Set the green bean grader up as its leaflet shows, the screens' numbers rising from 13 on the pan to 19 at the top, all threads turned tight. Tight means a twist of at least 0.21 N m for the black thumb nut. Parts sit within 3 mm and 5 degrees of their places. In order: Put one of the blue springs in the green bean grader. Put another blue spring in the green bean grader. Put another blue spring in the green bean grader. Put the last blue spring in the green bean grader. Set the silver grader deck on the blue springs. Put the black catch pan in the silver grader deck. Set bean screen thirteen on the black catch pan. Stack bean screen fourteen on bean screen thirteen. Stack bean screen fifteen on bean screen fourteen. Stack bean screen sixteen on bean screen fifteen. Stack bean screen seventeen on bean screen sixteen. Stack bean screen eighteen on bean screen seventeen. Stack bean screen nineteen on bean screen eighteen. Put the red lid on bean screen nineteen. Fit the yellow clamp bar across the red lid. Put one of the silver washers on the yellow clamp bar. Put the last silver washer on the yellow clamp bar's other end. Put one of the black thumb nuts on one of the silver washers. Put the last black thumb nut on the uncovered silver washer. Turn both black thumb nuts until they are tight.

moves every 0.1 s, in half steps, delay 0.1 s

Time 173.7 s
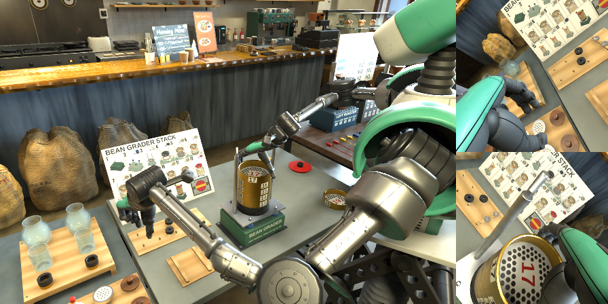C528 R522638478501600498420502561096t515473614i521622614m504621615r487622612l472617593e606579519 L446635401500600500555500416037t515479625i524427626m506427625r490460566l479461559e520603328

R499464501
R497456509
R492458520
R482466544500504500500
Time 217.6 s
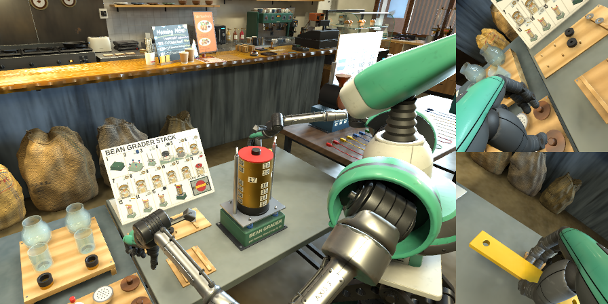C528 R530666565491599495446499584022t516528624i520566625m504565625r488564622l472562610e630603529 L446663401500600500555499416037t515479625i524427626m506427625r490460566l479461559e518632326

R479430415e497478503
R479430415e492480503
R479430415
R479432415
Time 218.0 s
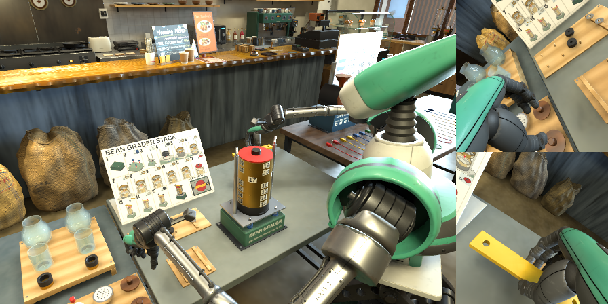C528 R526652548491599495446499584022t516528624i520566625m504565625r488564622l472562610e631599529 L446663401500600499555499416037t515479625i524427626m506427625r490460566l479461559e518633326

R479434418t499527490
R482440427
R487454445
R493470465
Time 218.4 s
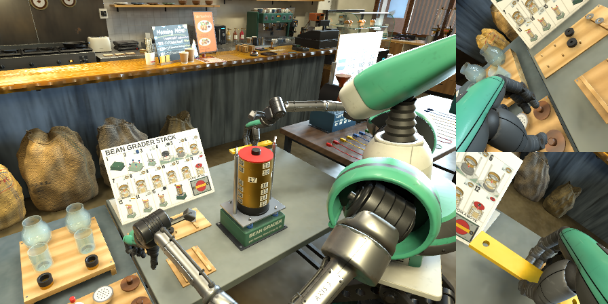C528 R523639532491599495446499584022t516528624i520566625m504565625r488564622l472562610e626597530 L446663401500600500555500416037t515479625i524427626m506427625r490460566l479461559e518633326

R496484482
R497490492
hold
hold
